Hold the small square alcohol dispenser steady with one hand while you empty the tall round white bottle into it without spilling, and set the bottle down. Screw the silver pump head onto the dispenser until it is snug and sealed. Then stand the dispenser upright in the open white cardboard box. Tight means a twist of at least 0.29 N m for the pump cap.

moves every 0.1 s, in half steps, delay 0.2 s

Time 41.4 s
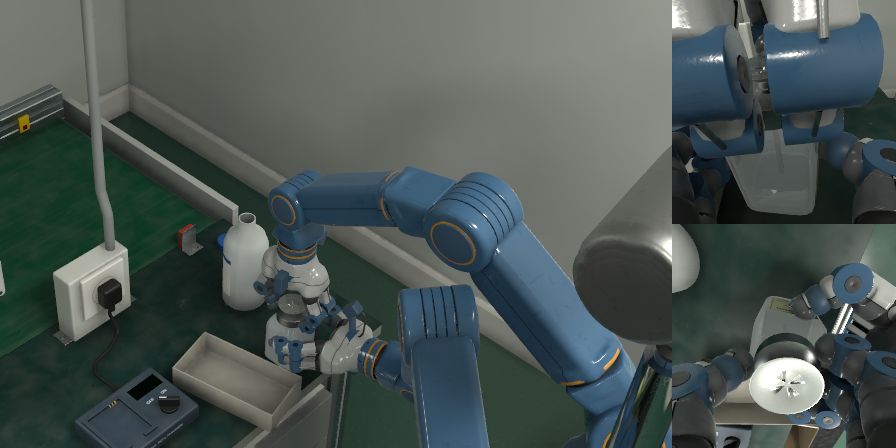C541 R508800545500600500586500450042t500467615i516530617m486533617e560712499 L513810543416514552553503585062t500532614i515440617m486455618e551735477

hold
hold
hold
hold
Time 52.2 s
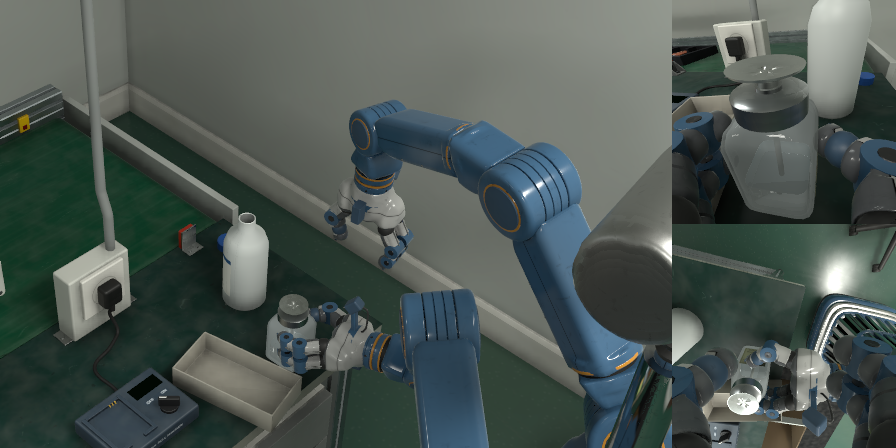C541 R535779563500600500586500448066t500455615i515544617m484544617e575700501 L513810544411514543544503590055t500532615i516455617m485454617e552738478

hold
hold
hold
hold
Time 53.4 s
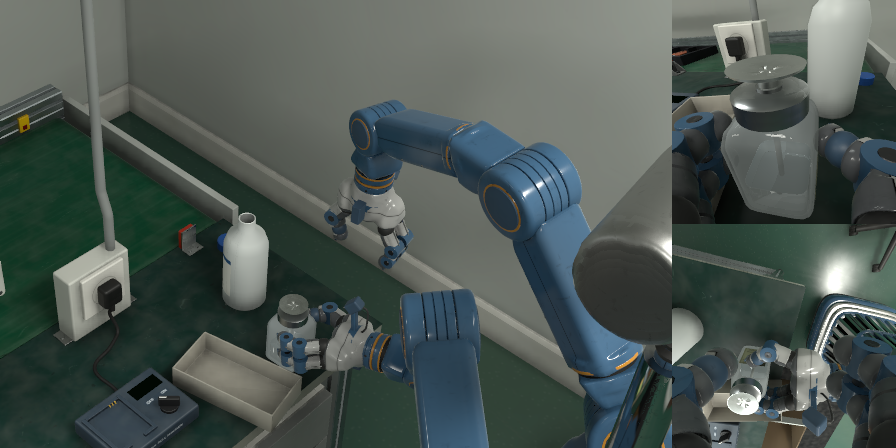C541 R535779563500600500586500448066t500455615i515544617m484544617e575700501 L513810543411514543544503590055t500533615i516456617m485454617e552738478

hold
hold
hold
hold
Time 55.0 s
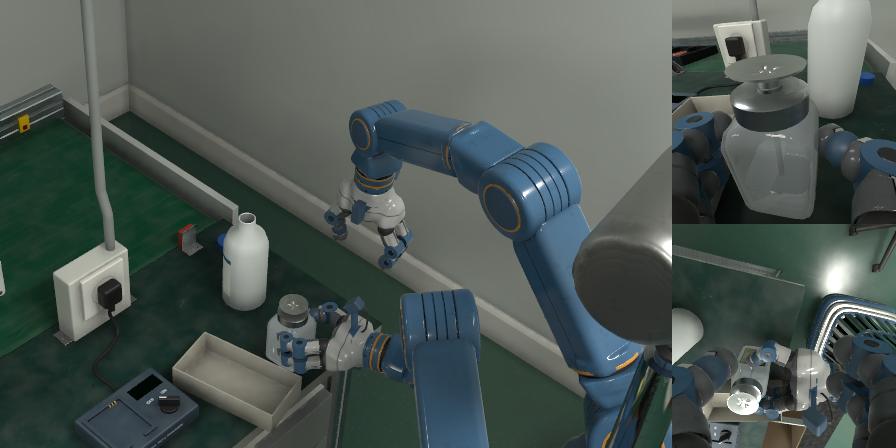C541 R535779563500600500586500448066t500455615i515544617m484544617e575700501 L513810543411514543544503590055t500533615i516456617m485454617e552738478

hold
hold
hold
hold
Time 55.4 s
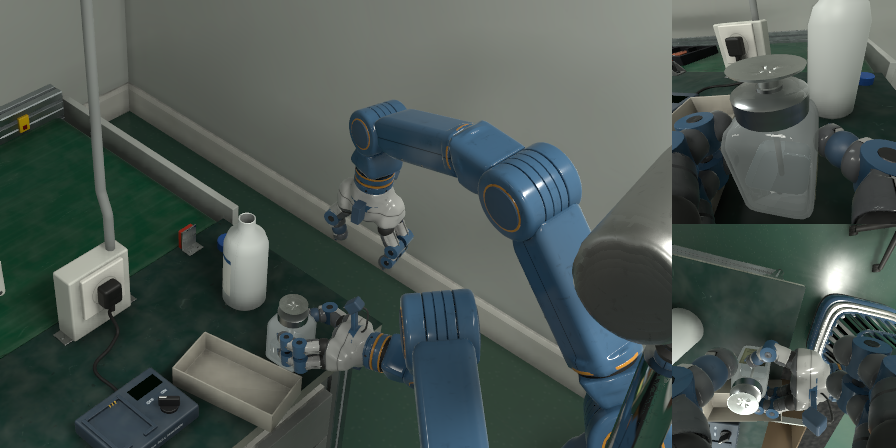C541 R535779563500600500586500448066t500455615i515544617m484544617e575700501 L513810543411514543544503590055t500533615i516456617m485454617e552738478

hold
hold
hold
hold
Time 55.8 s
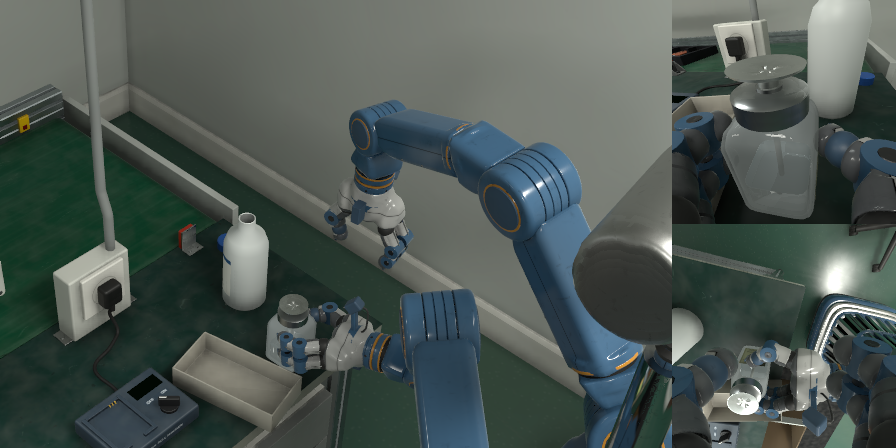C541 R535779563500600500586500448066t500455615i515544617m484544617e575700501 L513810543411514543544503590055t500533615i516456617m485454617e552738478

L500496500
L500482500
L500466500
L501450499
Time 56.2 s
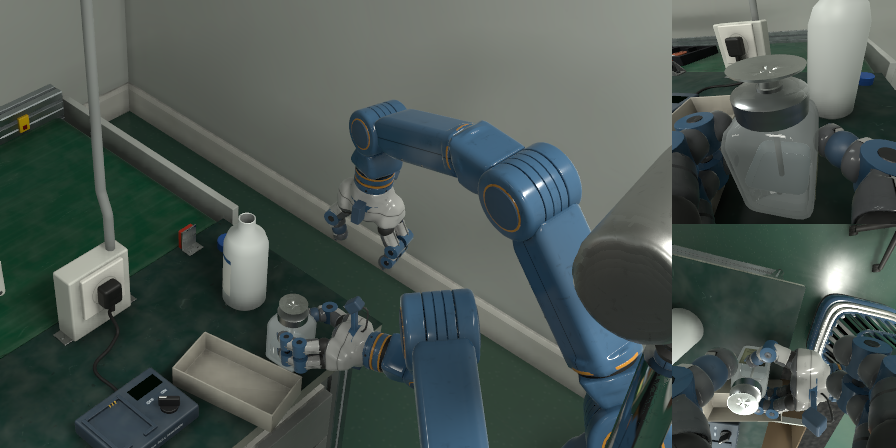C541 R535779563500600500586500448066t500455615i515544617m484544617e575700501 L513810544411514543544503590055t500533615i516456617m485454617e552738478

L499442496500498500500
L487448473
L473462448500496500500
L461478431
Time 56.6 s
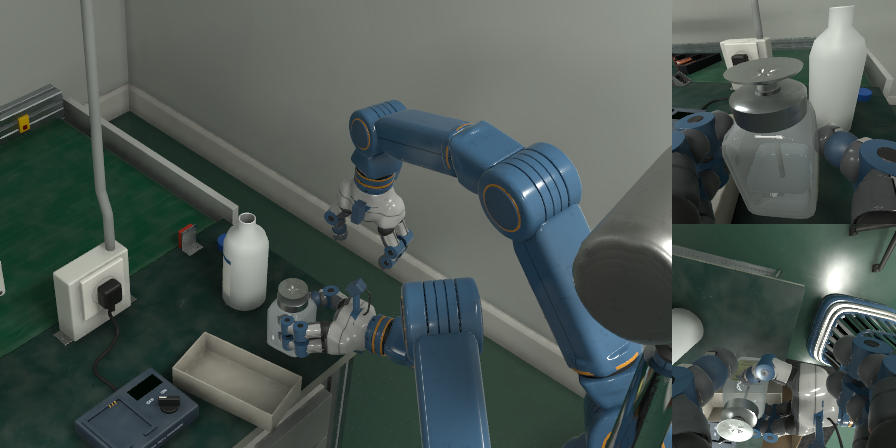C541 R535779563500600500586500448066t500455615i515544617m484544617e575700501 L512799543411514543544503590054t500532615i515456617m485454617e551731475

L457494424501496501500
L459508425501496501500
L466520435500496500500
L480538461
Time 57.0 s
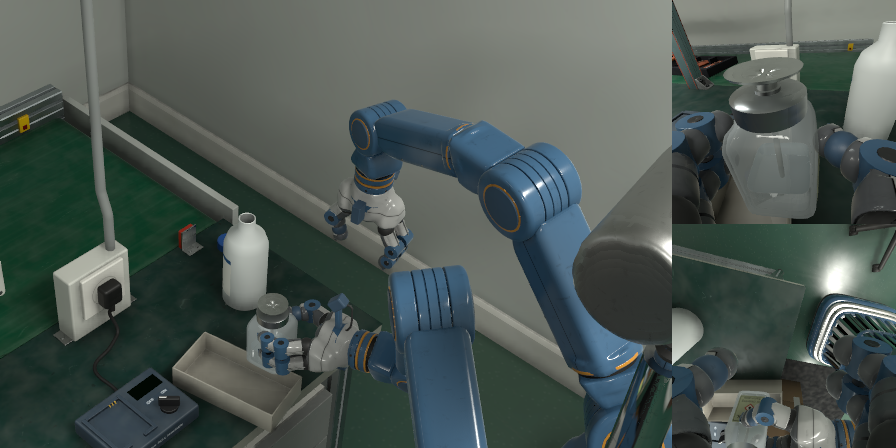C541 R535779563500600500586500448066t500455615i515544617m484544617e575700501 L504796527410514541541503591054t500532615i515456617m485454617e546721469

L493552484
L500550497499498501500
L500538500
L500522500
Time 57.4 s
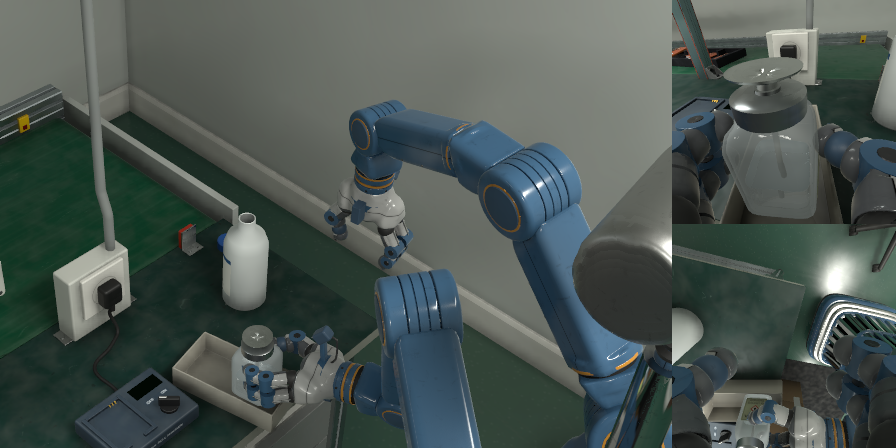C541 R535779563500600500586500448066t500455615i515544617m484544617e575700501 L500805520409514540540503591054t500532615i515456617m485454617e543724470

L500510500
hold
Lm500518497
hold
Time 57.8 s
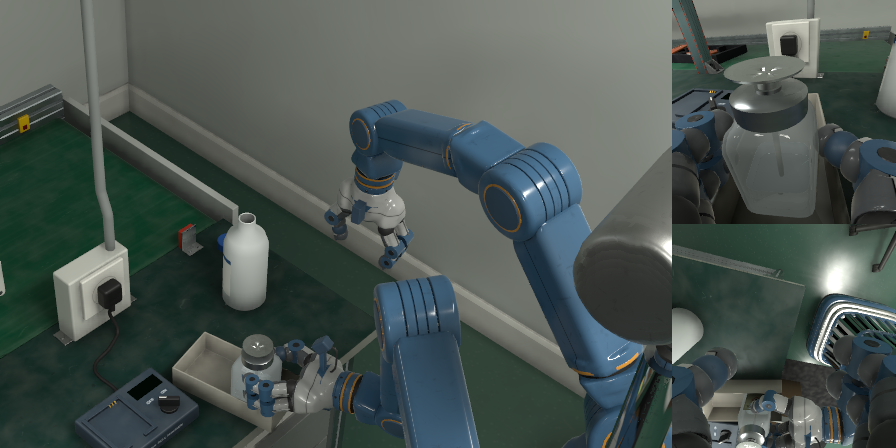C541 R535779563500600500586500448066t500455615i515544617m484544617e575700501 L500809520409514539540503592054t500532615i516456617m486454617e543729473

L501504499
R500500500
hold
hold
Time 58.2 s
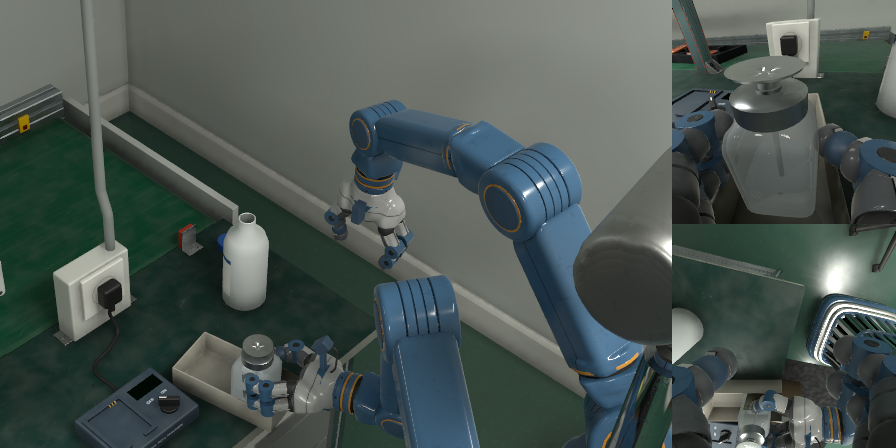C541 R535779563500600500586500448066t500455615i515544617m484544617e575700501 L500809520409513539540503592054t500532615i516456617m486454617e543729473

hold
hold
hold
hold
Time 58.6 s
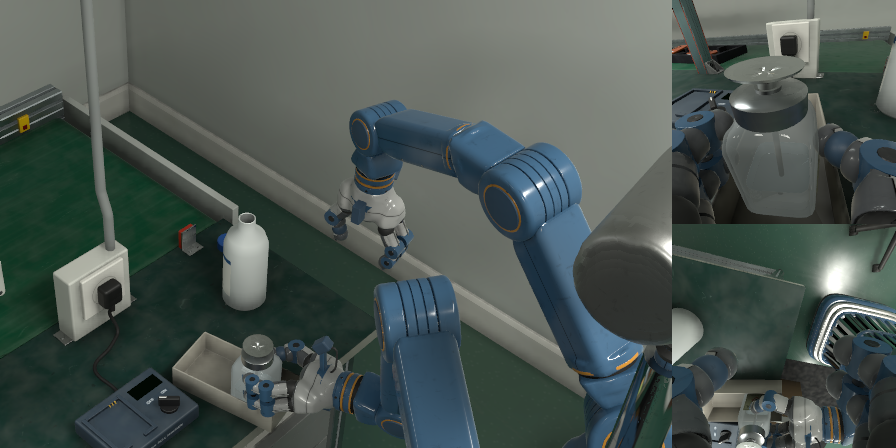C541 R535779563500600500586500448066t500455615i515544617m484544617e575700501 L500809520409513539540503592054t500532615i516456617m486454617e543729473

hold
hold
hold
hold
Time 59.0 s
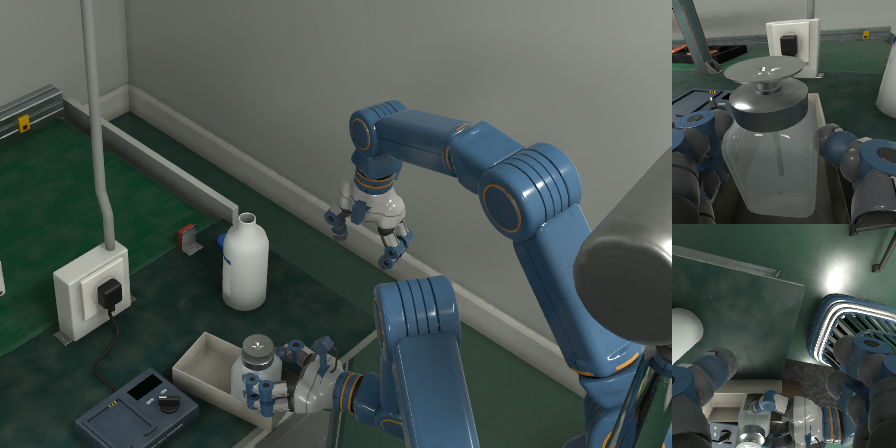C541 R535779563500600500586500448066t500455615i515544617m484544617e575700501 L500809520409513539540503592054t500532615i516456617m486454617e543729473

hold
hold
hold
hold
